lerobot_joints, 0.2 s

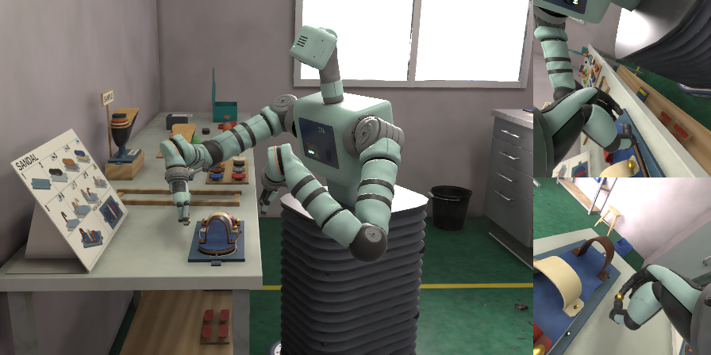R joints 76 20 -41 75 93 -87 15, 571 65 59, -10 3 -99, 39 92 -1, 3, tips 14 27 90, 15 48 92, 5 37 58. L joints 40 42 -20 135 115 -107 -16, 365 91 68, 30 -15 -94, 46 89 0, 11, tips 15 -23 90, 14 -56 92, 5 -37 62. Torso joints 166. Base. Camera 1001 1307 548, -45 -85 -27, -88 47 1
{"right_j1.pos": 75.8, "right_j2.pos": 19.9, "right_j3.pos": -40.7, "right_j4.pos": 74.5, "right_j5.pos": 93.2, "right_j6.pos": -86.8, "right_j7.pos": 15.2, "right_grip.pos": 4, "right_thumb_x.pos": 14.4, "right_thumb_y.pos": 26.6, "right_thumb_z.pos": 90.5, "right_index_x.pos": 15.3, "right_index_y.pos": 47.5, "right_index_z.pos": 92.2, "right_middle_x.pos": 5.3, "right_middle_y.pos": 36.8, "right_middle_z.pos": 57.6, "left_j1.pos": 40.0, "left_j2.pos": 41.6, "left_j3.pos": -20.4, "left_j4.pos": 135.4, "left_j5.pos": 115.3, "left_j6.pos": -107.3, "left_j7.pos": -16.4, "left_grip.pos": 14, "left_thumb_x.pos": 14.5, "left_thumb_y.pos": -22.7, "left_thumb_z.pos": 90.5, "left_index_x.pos": 14.3, "left_index_y.pos": -56.0, "left_index_z.pos": 91.9, "left_middle_x.pos": 5.4, "left_middle_y.pos": -36.9, "left_middle_z.pos": 62.2, "t1.pos": 166.0, "forward.pos": 0.0, "left.pos": 0.0, "turn_left.pos": 0.0}

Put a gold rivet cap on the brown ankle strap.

{"right_j1.pos": 77.2, "right_j2.pos": 15.6, "right_j3.pos": -43.2, "right_j4.pos": 74.6, "right_j5.pos": 87.6, "right_j6.pos": -84.1, "right_j7.pos": 21.9, "right_grip.pos": 0, "right_thumb_x.pos": 14.6, "right_thumb_y.pos": 29.3, "right_thumb_z.pos": 89.6, "right_index_x.pos": 15.3, "right_index_y.pos": 44.8, "right_index_z.pos": 91.0, "right_middle_x.pos": 5.2, "right_middle_y.pos": 36.7, "right_middle_z.pos": 58.3, "left_j1.pos": 40.0, "left_j2.pos": 41.6, "left_j3.pos": -20.4, "left_j4.pos": 135.3, "left_j5.pos": 115.3, "left_j6.pos": -107.3, "left_j7.pos": -16.4, "left_grip.pos": 14, "left_thumb_x.pos": 14.7, "left_thumb_y.pos": -22.0, "left_thumb_z.pos": 90.6, "left_index_x.pos": 14.2, "left_index_y.pos": -56.1, "left_index_z.pos": 91.4, "left_middle_x.pos": 5.4, "left_middle_y.pos": -37.0, "left_middle_z.pos": 61.8, "t1.pos": 166.0, "forward.pos": -0.1, "left.pos": 0.0, "turn_left.pos": 0.0}
